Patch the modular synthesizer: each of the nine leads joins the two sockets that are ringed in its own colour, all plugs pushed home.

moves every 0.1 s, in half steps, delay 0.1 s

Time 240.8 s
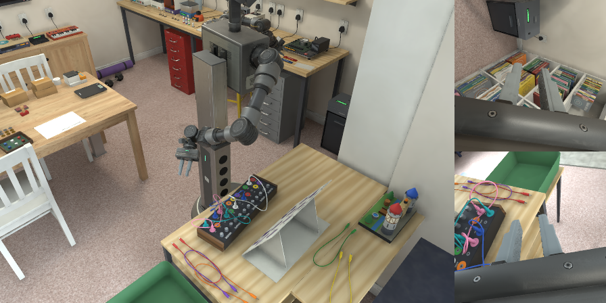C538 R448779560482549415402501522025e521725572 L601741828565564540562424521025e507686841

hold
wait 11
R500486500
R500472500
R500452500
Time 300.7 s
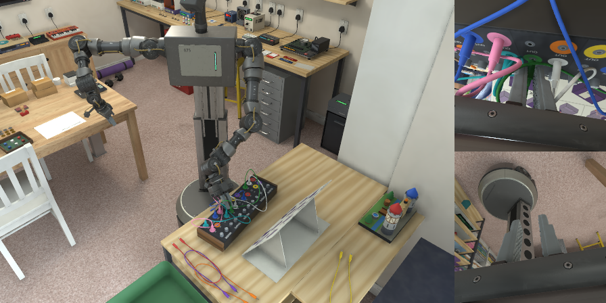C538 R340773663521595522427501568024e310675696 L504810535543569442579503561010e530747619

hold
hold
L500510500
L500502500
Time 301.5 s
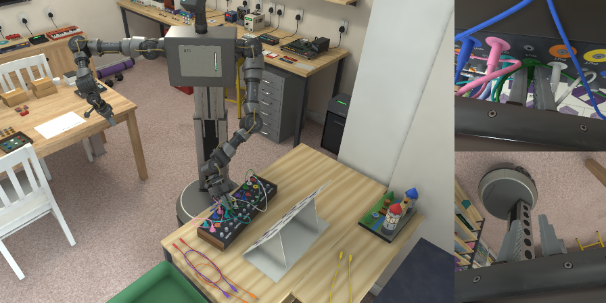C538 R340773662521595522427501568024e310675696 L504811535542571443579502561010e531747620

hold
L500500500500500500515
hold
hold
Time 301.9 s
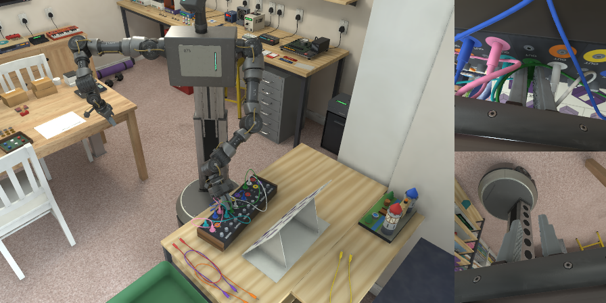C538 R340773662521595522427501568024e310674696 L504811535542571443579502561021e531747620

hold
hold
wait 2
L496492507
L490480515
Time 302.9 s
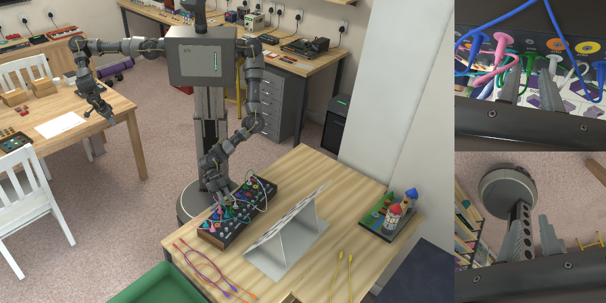C538 R340773662521595522427501568024e310675696 L500804541542571443579503561025e535746619

L477446534
L480440528
L487438518
L496442507
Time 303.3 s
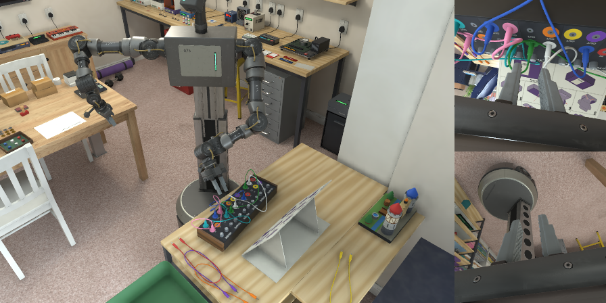C538 R340773662522595522427501568024e310675696 L495792548542571443579503561025e539742615

L499454501
L500470500
L501484499
hold
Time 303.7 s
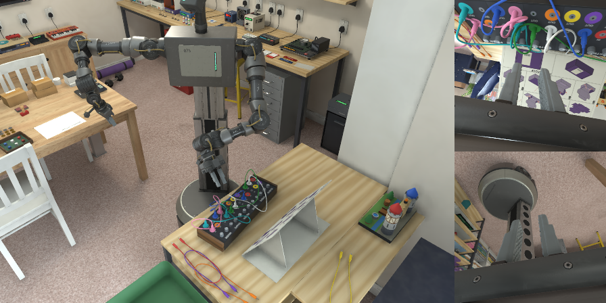C538 R340773662521595522427501568024e310675696 L495784548542571443579503561025e540740612

hold
hold
B503500500
B514500500
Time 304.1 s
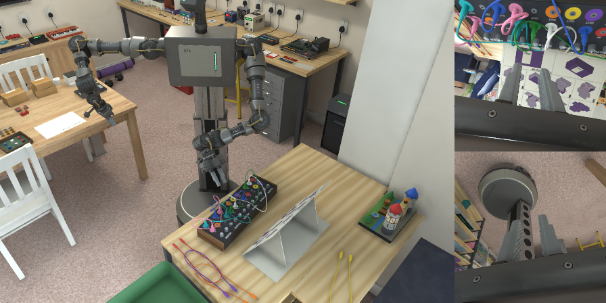C538 R340773662521595522427501568024e310675696 L495783548542571443579503561025e540739612

B528500500
B541500500
B550500500
B557500500
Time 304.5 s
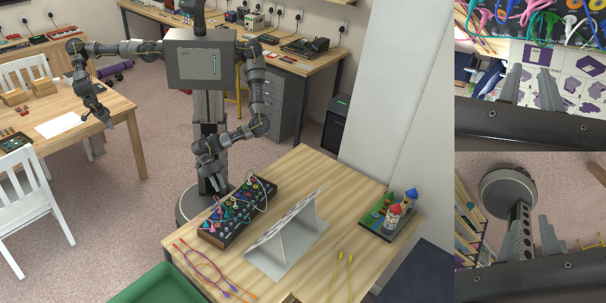C538 R339773646521595522427501568024e308674679 L494783532542571443579503561025e539739596

L500502497 B559500500
B557500500
B549500500
B540500500
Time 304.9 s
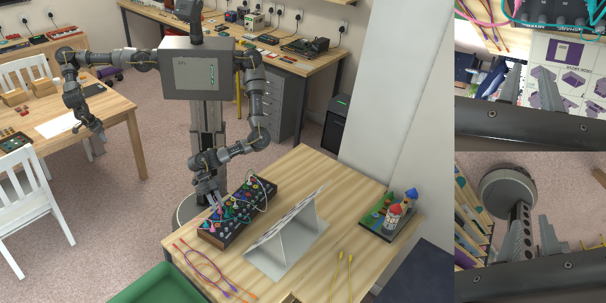C538 R337773621521595522427501568024e306675655 L492784507542571443579502561025e537739571

B526500500
B512500500
hold
hold
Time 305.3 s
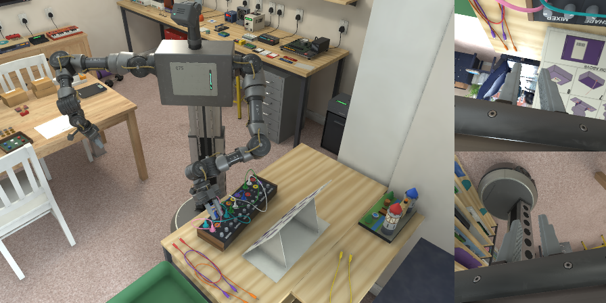C538 R336773613522595522427501568024e306675648 L491784499542571443579502561025e536740564

hold
hold
hold
L514498494
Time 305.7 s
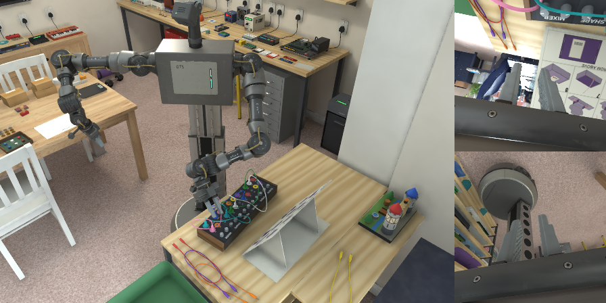C538 R336773614521595522427501568024e306675648 L491783500542571443579502561025e536740564

L534492497501504499500
L555484496504514493500
L572480491510524487500
L578478485514536480500
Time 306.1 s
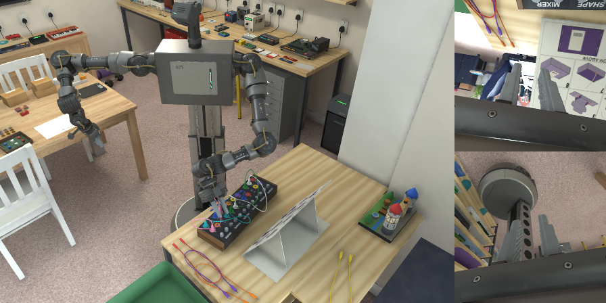C538 R336773614522595522427501568024e306675648 L501780499540571442584496554025e547740566

L576480486519546473500
L569480488519550470500
L565480489517552469500
L562480489516554468500
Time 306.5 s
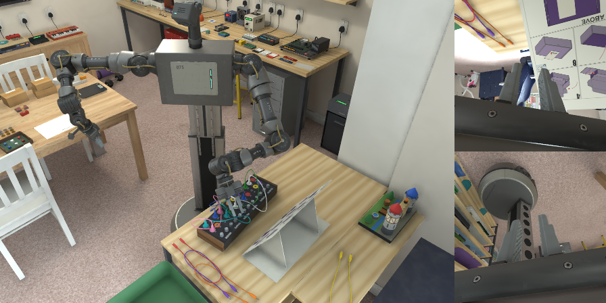C538 R336773614521595522427501568024e306675648 L516776496533571438594473520025e561742574

L562480489514554466500
L564480488514554466500
L564480488513554465500
L562480489512554463500
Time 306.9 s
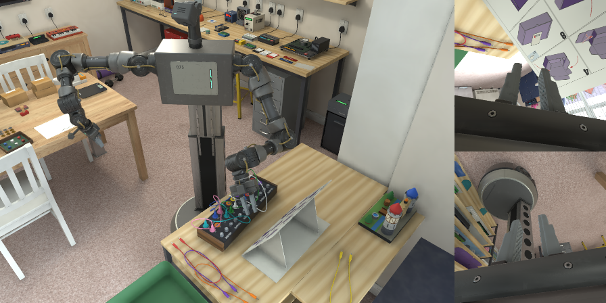C538 R336773614521595522427501568024e306675648 L529772494525571435585451479025e567748586

L564478488510554465500
L562478489509554463500
L565480489507554462500
L567478488505552462500
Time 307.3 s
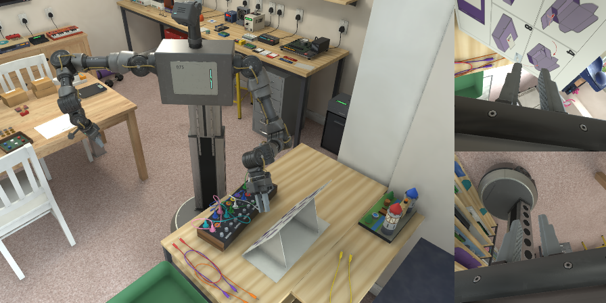C538 R336773614521595522427501568024e306675648 L544767491516570431549433444025e563756595

L567480488506552463500
L567480488505552462500
L564480491503552460500e517484480
L565478489502552459500
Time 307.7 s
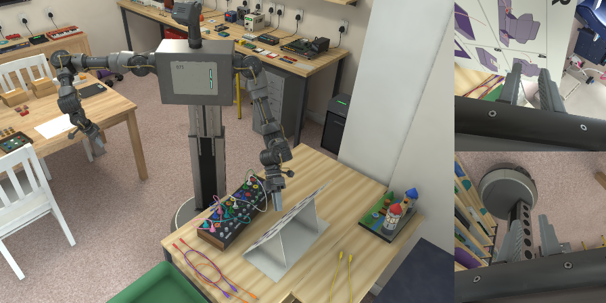C538 R336773614522595522427501568024e306675648 L556764489509569428511427432025e561756594

L565480489500552460500
L565480489500552460500
L564480491499552462500
L564478491497552460500e574452503
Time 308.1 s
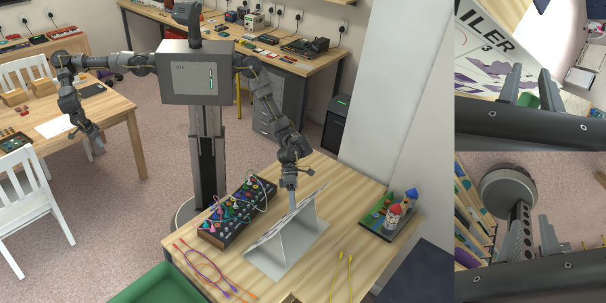C538 R336773614521595522427501568024e306675648 L569760487501567426464431437025e577747592

L564478491495552460500e566454508
L562478489493550459500
L562480489493550459500
L564480491490550459500
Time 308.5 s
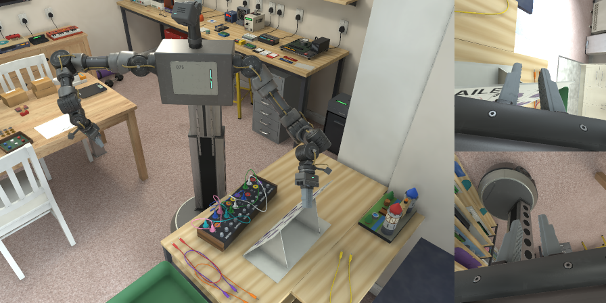C538 R336773614521595522427501568024e306675648 L583755485493565424426446460025e591737594

L564480491490550459500
L564478491488550459500
L565476489486548457500
L568478489486548457500
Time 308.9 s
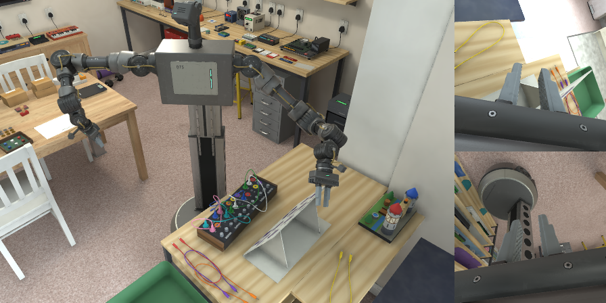C538 R336773614521595522427501568024e306675648 L596751483485562423405470495025e601725595

L571478489485546459500
L581476488485540465500
L588478486489532472500
L584484488493520482500
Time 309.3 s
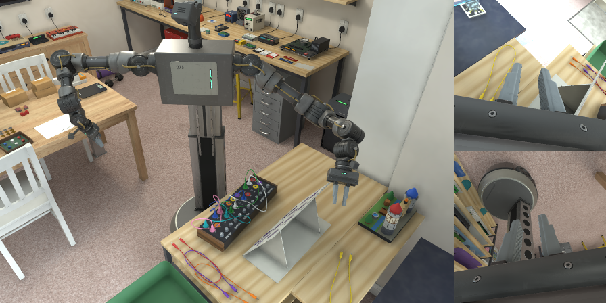C538 R336773614521595522427501568024e306675648 L612746480478559423403496525025e606712590

L569494491
L547506493
L530512496
hold
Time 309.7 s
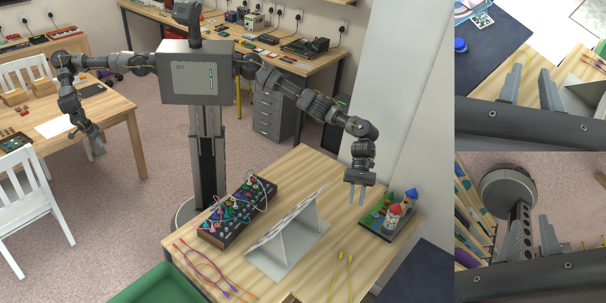C538 R336773614521595522427501568024e306675648 L623746479477559423404499529025e605702583

L504504499
hold
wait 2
R500502500 L500502500
R500508500e500508500 L500508500e497514500
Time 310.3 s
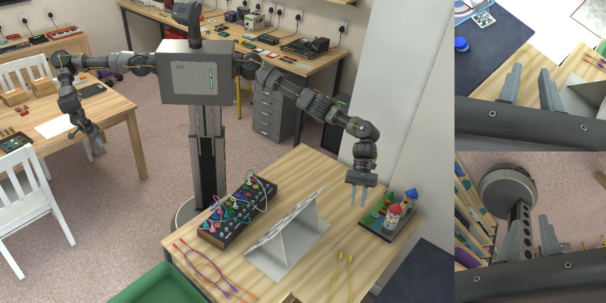C538 R336773614521595522427501568024e306675648 L624747478477559423404500528025e605702582

R500516500e500516500 L500518500e497520500
R500526500e500526500 L500528500e497528500
R500534500e500534500 L501532501e500534500
R501544501e500544500 L499542501e500546500
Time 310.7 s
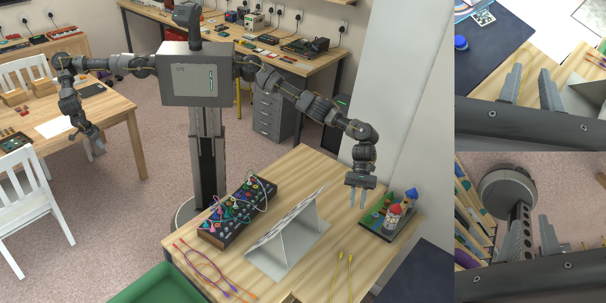C538 R336777614521595522427501568024e306680648 L624751478477559423404500528025e604707582

R500548500e500548500 L500548500e500548500
R500554500e500552500 L500556500e499548499
R500554500e500552500 L501554501e499548499
R500550500e500548500 L500550500e500546500
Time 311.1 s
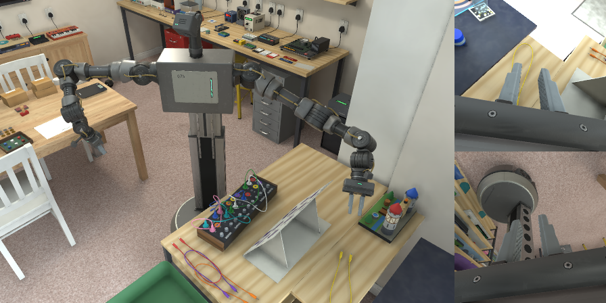C538 R336788614522595522427501568024e306691648 L624762479477559423404500528025e604718581

R500546500e500546500 L500546500e500546500
R500544500e500544500 L500542500e500546500
R500542500e500542500 L500542500e500546500
R499548501e500546500 L500548500e500546500
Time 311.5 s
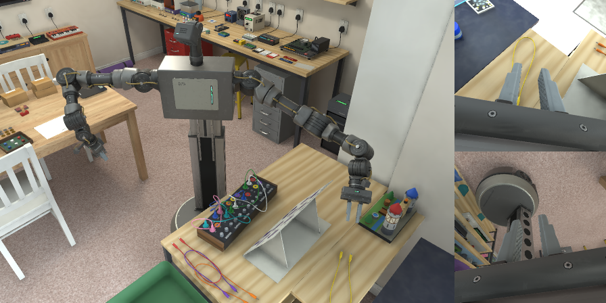C538 R336798614521595522427501568024e306700647 L624772479477559423404500528025e604727581

R500546500e500546500 L500546500e500546500
R500544500e500546500 L500544500e500546500
R500544500e500546500 L500544500e500546500
R500548500e500548500 L500548500e500548500
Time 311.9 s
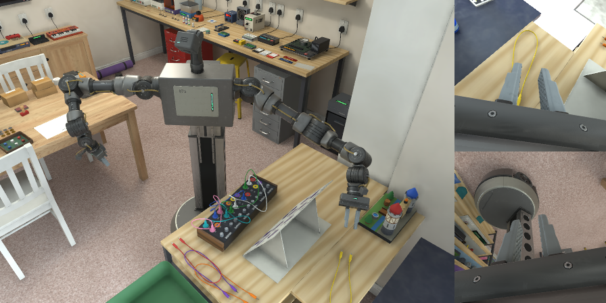C538 R336807614521595522427501568024e306710647 L624782479477559423404500528025e604737581

R500548500e500548500 L500548500e500548500
R500546500e500546500 L500546500e501546501
R500544500e500546500 L500544500e501546501
R500546500e500546500 L501546501e500548500
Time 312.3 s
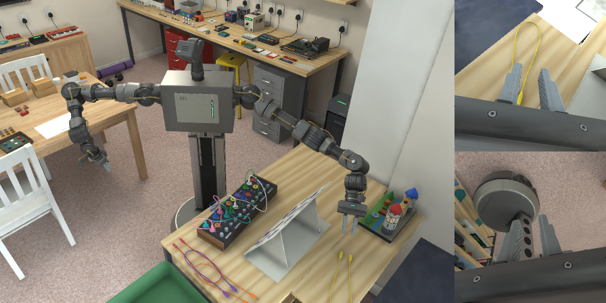C538 R336817614521595522427501568024e306720647 L624792478477559423404500528025e604747581

R500548500e500548500 L501548501e499548499
R500548500e500548500 L500550500e500548500
R500546500e500548500 L499546499e500548500
R499546501e500546500 L500546500e500548500
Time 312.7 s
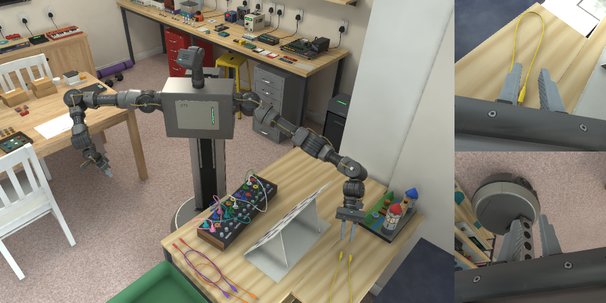C538 R336827614521595522427501568024e306730647 L624802479477559423404500528025e604757581

R499548501e500546500 L500546500e500548500
R500546500e500546500 L500546500e501548501
R501542499e500544500 L500542500e501546501
R500536500e500540503 L500536500e503544503
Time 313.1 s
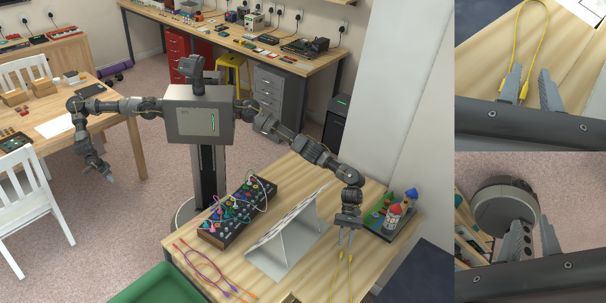C538 R336837614521595522427501568024e306740647 L624812478477559423404500528025e604767581

R499526501e500530503 L500526500e503534503
R500518500 L501518501e500520503
Le499508501
hold
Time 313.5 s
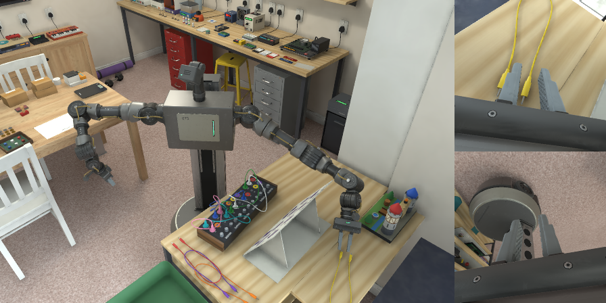C538 R336842614521595522427501568024e306744648 L624816479477559423404500528025e605772582

hold
L497516503
L496530504499500499500
L496538507
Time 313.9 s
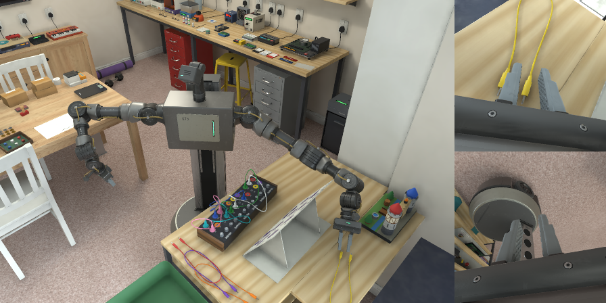C538 R336842614521595522427501568024e306744648 L624820479477559423404500528025e605774583

L497536506
L499532504
L500526500500500500475
L500516500
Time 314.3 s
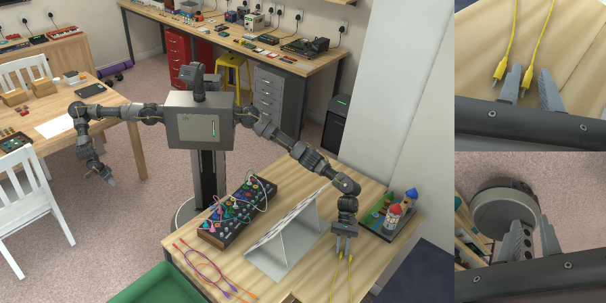C538 R336842614521595522427501568024e306744648 L623825480477559422404500528025e604777583

hold
L501504499500500500500
hold
hold
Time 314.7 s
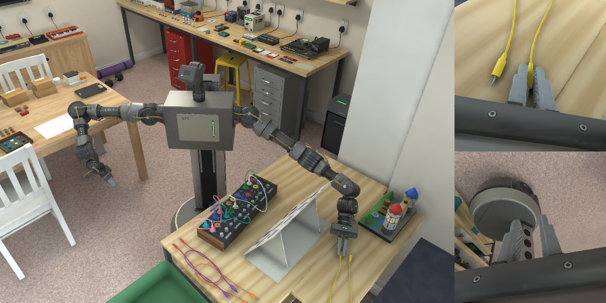C538 R336842614521595522427501568024e306744648 L623826480477559422404500529010e604777583

hold
R500498500 L500502500
R500492500e500492500 L500496500e501490501
R501482499e500482500 L500488500e500478500
R500474500e499474499 L500474500e500470497
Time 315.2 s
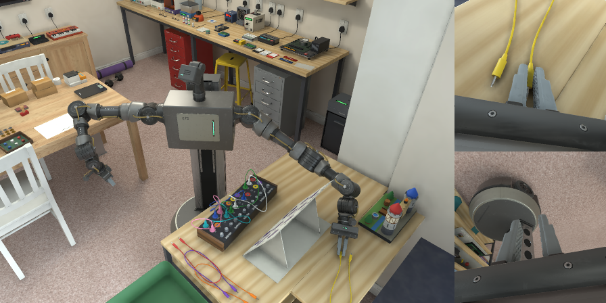C538 R336840614521595522427501568024e306742648 L623825480477559422404500529010e604775583

R500468503e500466500 L500464500e500466500
R500460500e500458500 L500456500e501458501
R500450500e500452500 L500450500e501452501
R500444500e501448501 L501444501e503452503
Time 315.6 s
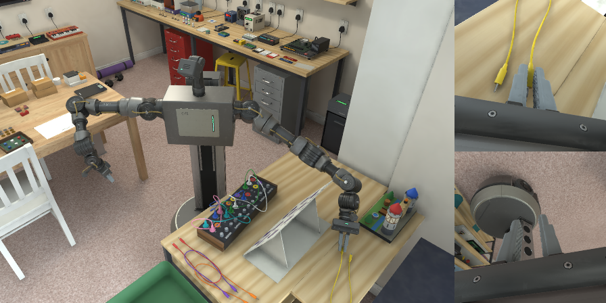C538 R336832614521595522427501568024e306734648 L623816480477559422404500528010e604766583

R500446500e501450501 L501446501e503454503
R500454500e500454500 L500452500e501456501
R500458500e500458500 L499458499e500458500
R500458500e500458500 L500458500e500458500
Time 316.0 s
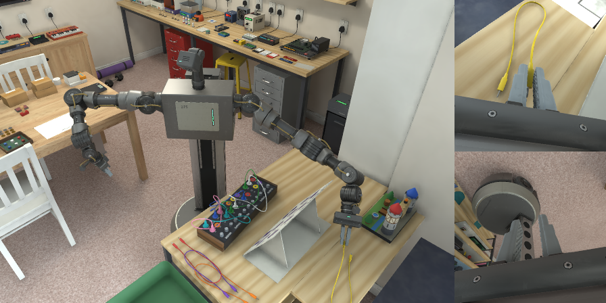C538 R336820614521595522427501568024e306724648 L623805480477559422404500528010e604757583

R500456500e500456500 L500456500e500456500
R501458501e500458500 L500458500e499456499
R500458500e500456500 L500456500e500456500
R500460500e500458500 L499458501e500458500
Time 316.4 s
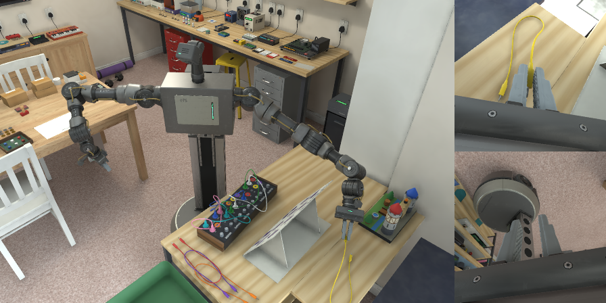C538 R336812614521595522427501568024e306715648 L623797480477559422404500528010e604748583

R499456501e500456500 L500456500e500456500
R500456500e500458500 L500458500e499456499
R500456500e500456500 L501456501e500456500
R500454500e500454500 L500454500e500454500
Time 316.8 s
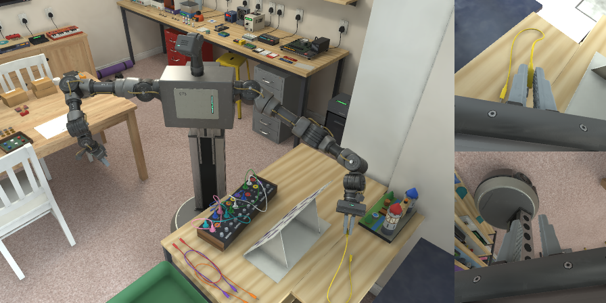C538 R336802614521595522427501568024e306705648 L623786480477559422404500528010e604738583

R500456500e500454500 L500454500e500454500
R500456500e500456500 L500454500e500456500
R500456500e500456500 L500456500e501456501
R500456500e500458500 L500456500e500458500
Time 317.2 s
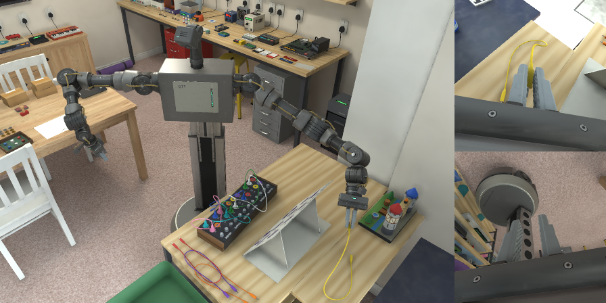C538 R336792614521595522427501568024e306696648 L623777480477559422404500528010e604729583

R500458500e500458500 L500458500e500458500
R500460500e500460500 L499460501e500458500
R500456500e500456500 L500456500e500456500
R500458500e500458500 L500458500e499458499
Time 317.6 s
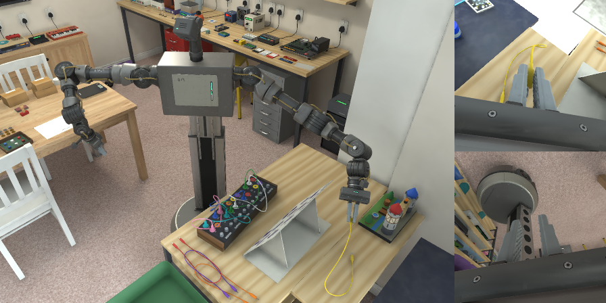C538 R336783614521595522427501568024e306687648 L623768480477559422404500528010e604720583

R500458503e500458500 L500458500e500458500
R500458500e500458500 L500458500e500458500
R500460500e500460500 L501460501e500458500
R500466500e500464497 L500464500e497458497
